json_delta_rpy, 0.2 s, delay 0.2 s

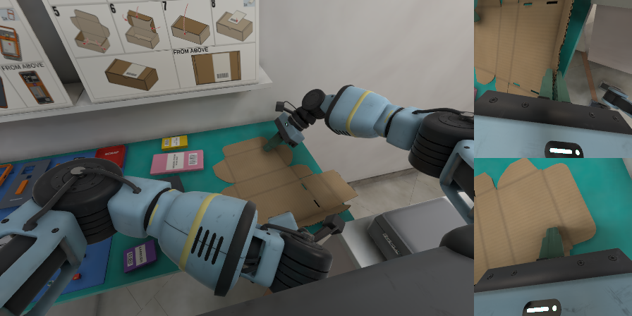R 629 -228 19, 2 66 -75, 100 -3 0, 0. L 328 -168 44, 47 -28 -84, -88 -13 -45, 5. Base. Head -13 49. Camera 191 -17 503, 64 -15 -75, -22 -97 0

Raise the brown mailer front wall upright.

{"left": {"position": {"x": 1.4, "y": 0.9, "z": 7.6}, "rotation": {"roll": -0.3, "pitch": -0.5, "yaw": 0.0}, "grip": 0.05}}
